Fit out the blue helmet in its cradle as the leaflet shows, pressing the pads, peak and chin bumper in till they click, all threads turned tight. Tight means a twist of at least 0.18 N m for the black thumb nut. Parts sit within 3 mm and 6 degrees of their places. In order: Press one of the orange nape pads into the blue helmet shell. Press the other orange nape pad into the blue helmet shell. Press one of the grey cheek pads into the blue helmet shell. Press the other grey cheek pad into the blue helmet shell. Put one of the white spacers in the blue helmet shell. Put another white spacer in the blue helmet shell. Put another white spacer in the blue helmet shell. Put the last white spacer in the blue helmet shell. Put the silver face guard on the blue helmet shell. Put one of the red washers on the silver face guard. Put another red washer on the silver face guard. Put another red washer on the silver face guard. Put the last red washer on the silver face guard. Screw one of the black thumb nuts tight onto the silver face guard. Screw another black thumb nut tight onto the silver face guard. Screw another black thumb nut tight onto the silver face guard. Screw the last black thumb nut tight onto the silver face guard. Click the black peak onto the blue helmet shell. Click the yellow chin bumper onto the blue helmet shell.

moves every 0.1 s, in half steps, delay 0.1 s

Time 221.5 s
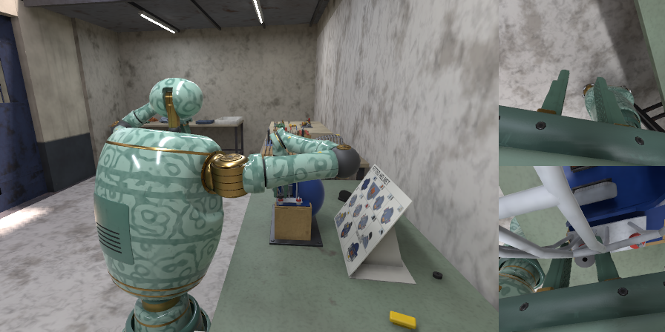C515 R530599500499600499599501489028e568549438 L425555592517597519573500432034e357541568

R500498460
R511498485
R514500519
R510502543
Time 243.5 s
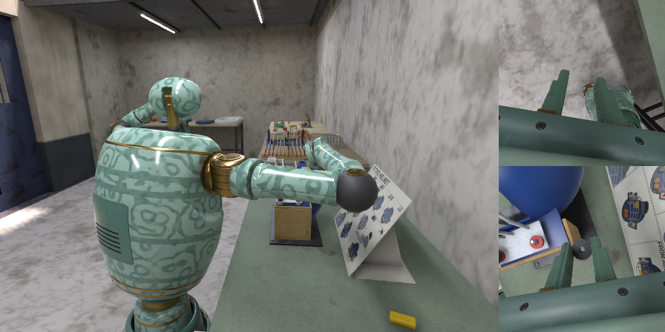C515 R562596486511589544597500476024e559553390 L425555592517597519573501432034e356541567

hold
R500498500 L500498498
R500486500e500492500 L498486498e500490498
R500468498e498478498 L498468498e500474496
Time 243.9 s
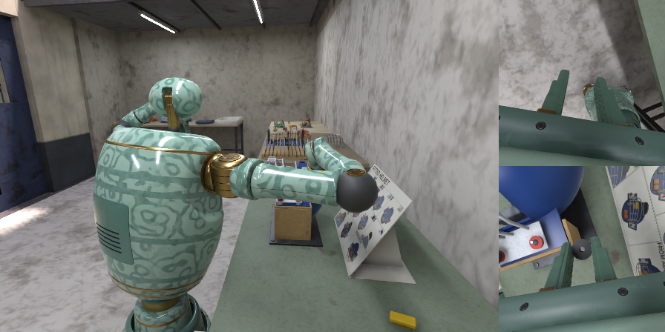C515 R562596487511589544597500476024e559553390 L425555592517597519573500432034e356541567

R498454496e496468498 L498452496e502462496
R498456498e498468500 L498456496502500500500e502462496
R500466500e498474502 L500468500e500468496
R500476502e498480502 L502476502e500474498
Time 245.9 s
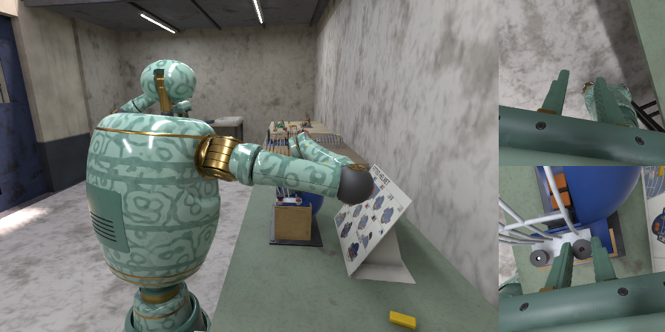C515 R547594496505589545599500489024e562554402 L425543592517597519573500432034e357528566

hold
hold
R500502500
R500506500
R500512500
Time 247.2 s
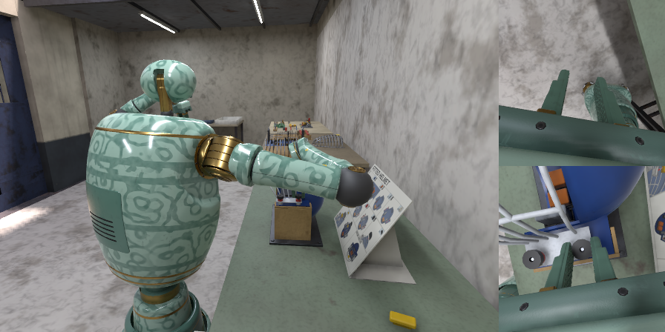C515 R547597496505589545599500489025e562555401 L425543592517597519573500432034e357528566

hold
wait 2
R500500500496500500500
R502500500488500501500
R502502498476500502500
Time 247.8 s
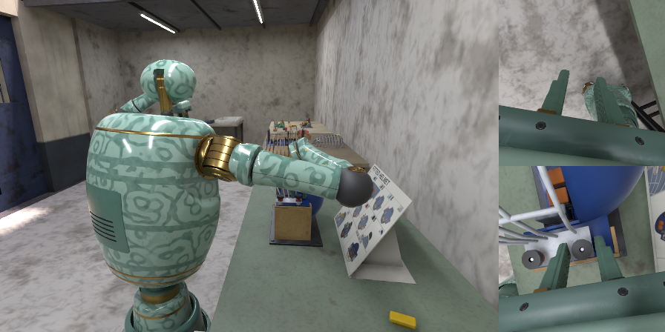C515 R547598496504590543599500489033e562555403 L425542592517597519573500432034e357528566

R500504498468500505500
R498502498466500505500
R498502496464500503500
R500502496464500503500
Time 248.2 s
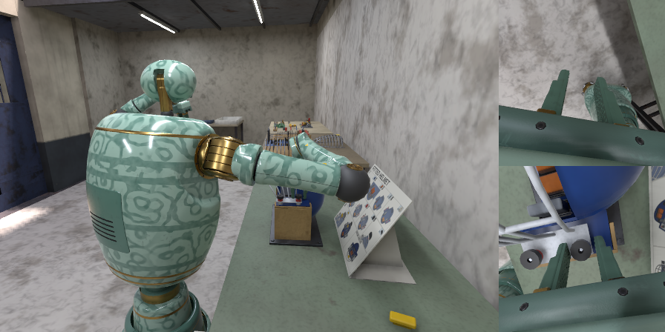C515 R547598496502597525599501489033e564556412 L425543592517597519573500432034e357528566

R500500496468500503500
R500498498476500502500
R498498498484500501500
R500500498492500501500
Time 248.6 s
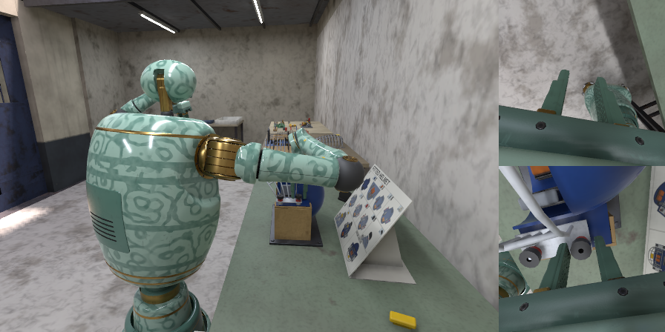C515 R547599495500600503599500489033e565553424 L425543592517597519573500432034e357528566

hold
hold
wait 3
R500502500
hold
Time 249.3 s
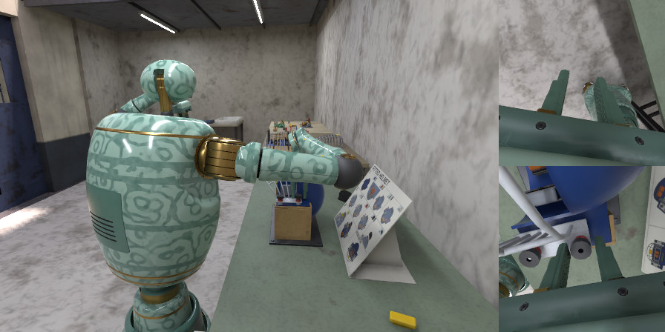C515 R547599495500600500599500489033e565553426 L425543592517597519573500432034e357528566

hold
hold
R497500486500500500495
R496500474
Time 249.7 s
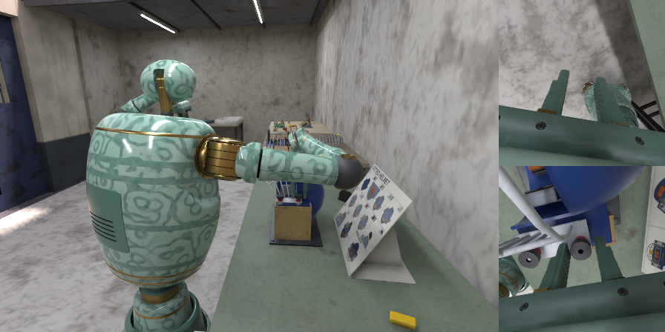C515 R547599495500600500599500489029e565553426 L425543592517597519573500432034e357528566

R500500478
R508498495
R510500523
R508500543
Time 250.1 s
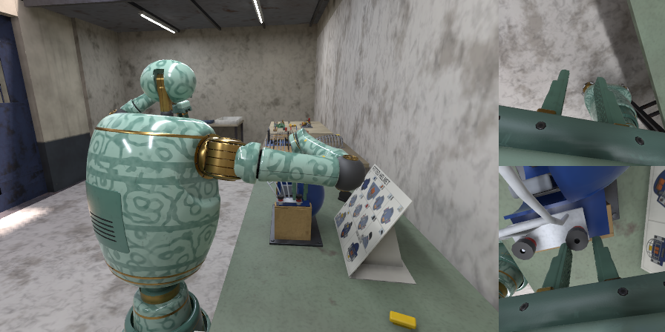C515 R547599492499600499599501489029e565553422 L425542592517597519573500432034e357528566

R499500538
R487500515
R484500479
R488498457
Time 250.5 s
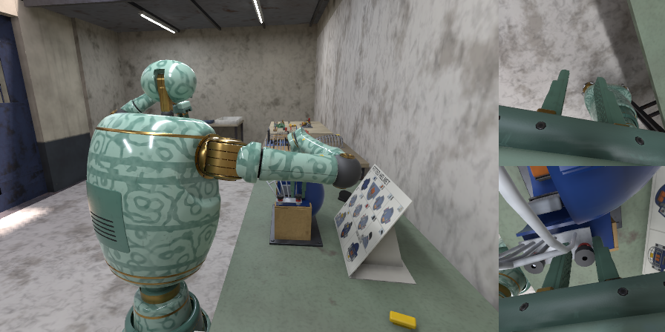C515 R547599498500600500599500489029e565553428 L425543592517597519573500432034e357528566

R499498462
R511498485
R516500521
R510500543
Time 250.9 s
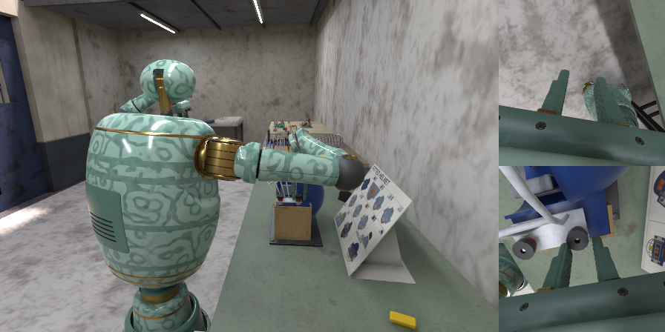C515 R547599492500600499599500489028e565553422 L425542592517597519573500432034e357528566

R499500538
R489500513
R484500479
R488500457
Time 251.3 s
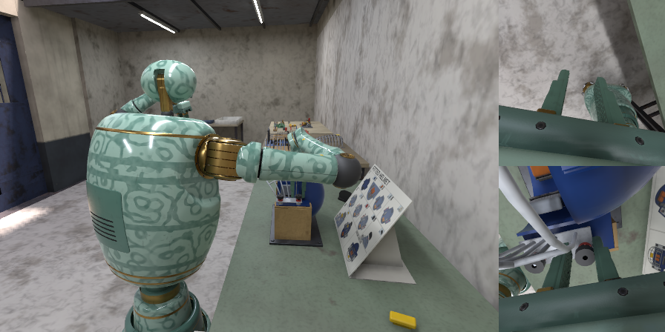C515 R547599497500600500599500489029e565553427 L425543592517597519573500432034e357528566

R499500462
R511500483
R516498519
R510500541
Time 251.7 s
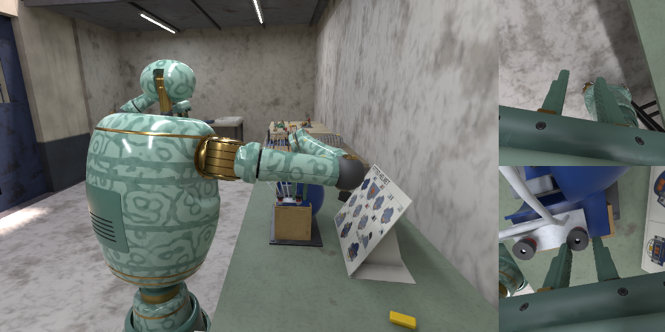C515 R547599492500600500599500489028e565553422 L425542592517597519573500432034e357528566

R499500538
R489500515
R484498481
R488498457
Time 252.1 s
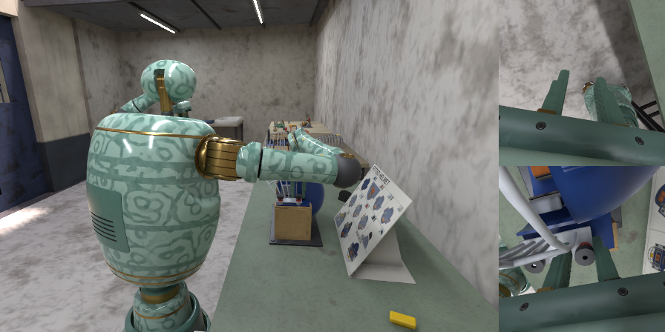C515 R547599497500600500599500489029e565553427 L425543592517597519573500432034e357528566

R499498462
R511498485
R516500519
R510502541
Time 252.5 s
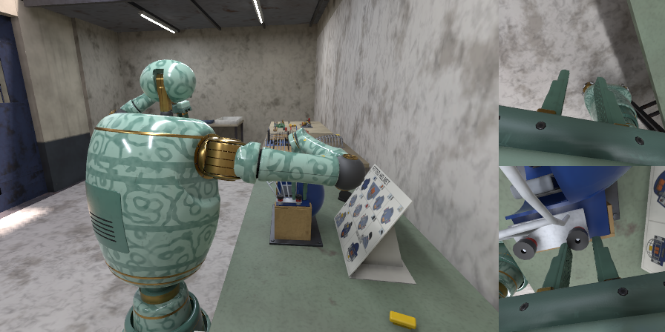C515 R547599492500600500599500489028e565552423 L425542592517597519573500432034e357528566

R499502538
R489500515
R484498479
R488498457
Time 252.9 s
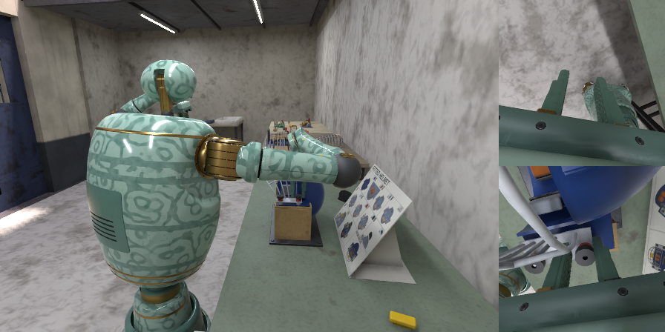C515 R547599498500600499599500489029e565553428 L425543592517597519573500432034e357528566

R499498462
R511500485
R516500519
R510502541
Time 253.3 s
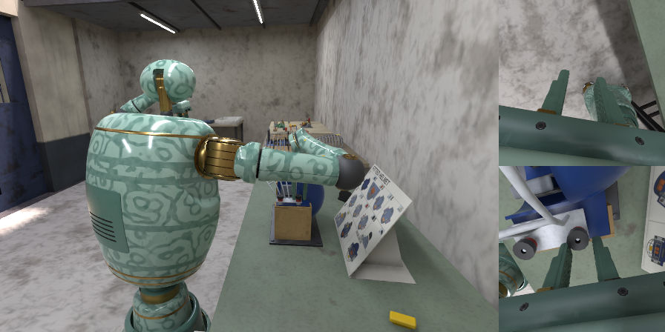C515 R547599492499600500599501489028e565552422 L425542592517597519573500432034e357528566

R499500536
R489500515
R484498481e499508486
R488498457
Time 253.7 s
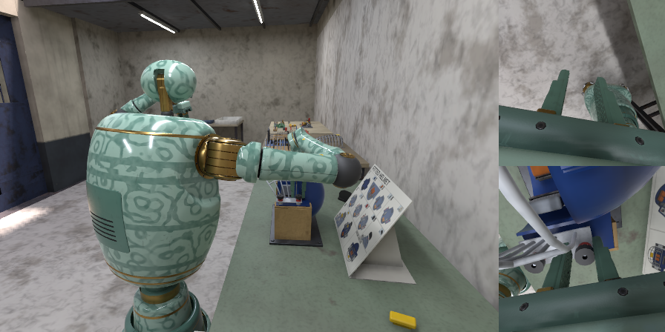C515 R547599497500600499599500489029e565553428 L425543592517597519573500432034e357528566

R499500462
R511500485
R516500521
R510500541
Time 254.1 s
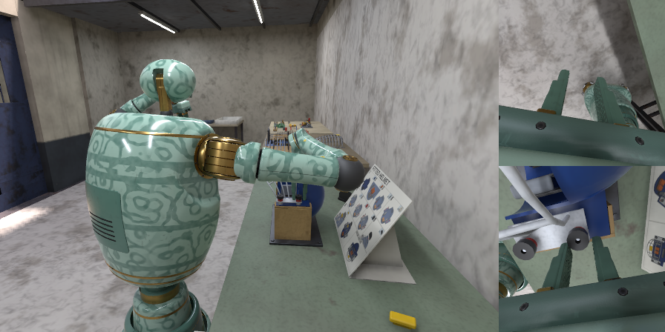C515 R547599493499600499599501489028e565553424 L425542592517597519573500432034e357528565

R499500536
R489500515
R484500479
R488498457
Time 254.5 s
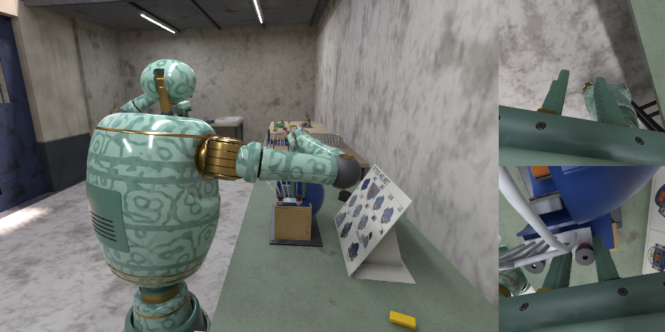C515 R547599498500600500599500489029e565554429 L425543592517597519573500432034e357528566

R499498462
R511498485
R514500519
R510502541
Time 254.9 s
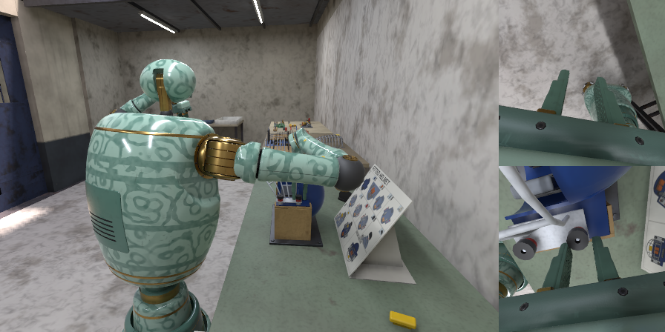C515 R548599493499600500599501489028e565553424 L425542592517597519573500432034e357528566

R499500536
R489500515
R484500479
R488500457
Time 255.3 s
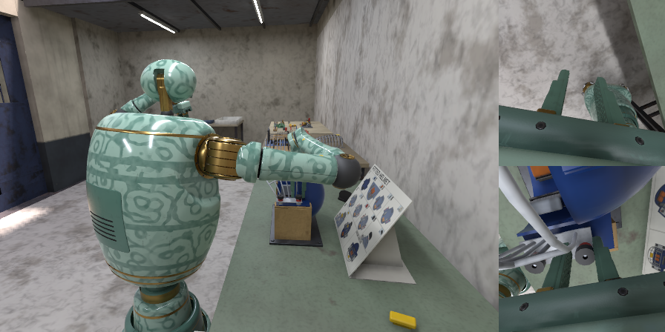C515 R547599497500600500599500489029e565553427 L425543592517597519573500432034e357528566

R498498460
R511498485
R516500521
R510502543
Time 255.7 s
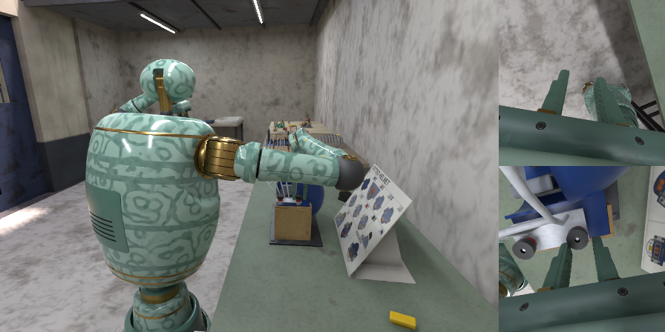C515 R548599493499600499599501489028e565553424 L425542592517597519573500432034e357528565

R499500536
R489500513
R484500479
R488500457
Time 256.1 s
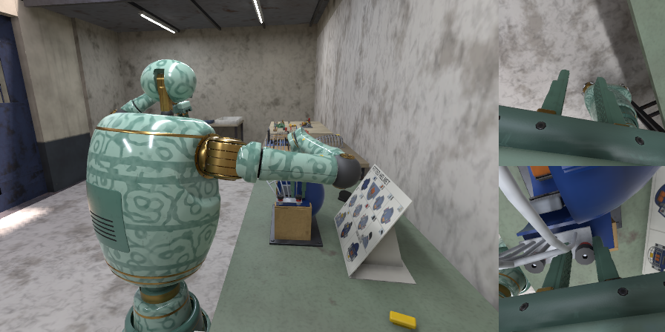C515 R547599498500600500599500489029e565553428 L425543592517597519573500432034e357528566

R499500462
R511498485
R516498521
R510500541
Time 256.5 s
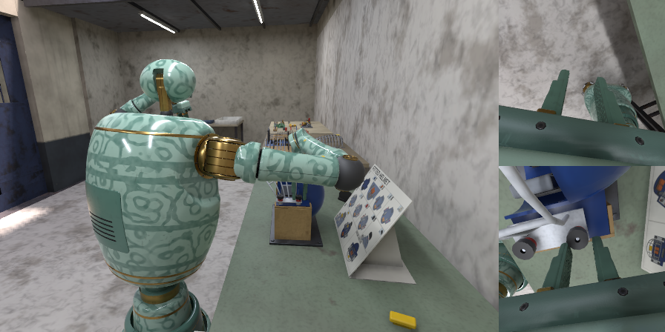C515 R547599493499600499599501489028e565553424 L425542592517597519573500432034e357528566

R499500538
R489500515
R484500479
R488500457
